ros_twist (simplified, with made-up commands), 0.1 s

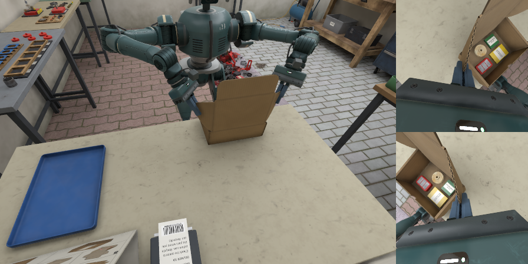R 579 -155 160, 35 45 -82, 79 -61 1, 2. L 574 159 160, 37 -44 -82, -77 -64 -1, 2. Base. Camera 1097 -268 618, -67 15 -73, 21 98 1

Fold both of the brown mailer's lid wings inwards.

right_twist: {linear: {x: -0.043, y: 0.050, z: 0.003}, angular: {x: 0.05, y: 0.03, z: -1.10}}
right_gripper: {position: 0.000}
left_twist: {linear: {x: -0.043, y: -0.054, z: 0.001}, angular: {x: -0.01, y: 0.00, z: 1.10}}
left_gripper: {position: 0.000}
cmd_vel: {linear: {x: 0.000, y: 0.000}, angular: {z: 0.00}}
